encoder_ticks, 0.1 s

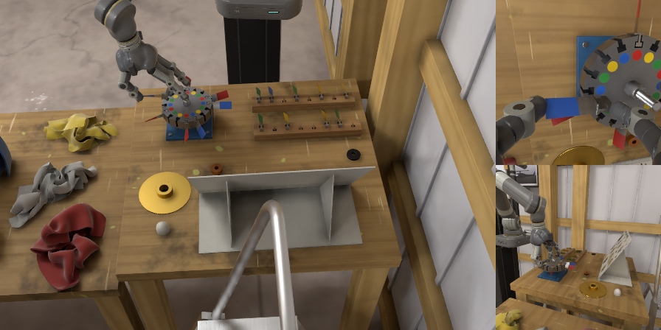R joints 61 41 48 89 -43 78 -128, 584 -235 136, 0 19 -98, -8 98 19, 68, tips 0 -46 176, 30 95 177, 0 45 178, -30 95 176. Torso joints 749. Base. Camera 1717 162 1217, -63 -7 -77, -8 100 -3
2744,2518,2591,3061,1560,2936,593,68,0,-46,176,30,95,177,0,45,178,-30,95,176,749,0,0,2048

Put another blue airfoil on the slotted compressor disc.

2740,2536,2581,3061,1550,2916,585,53,0,-35,174,30,95,176,0,28,175,-30,95,176,749,0,0,2048
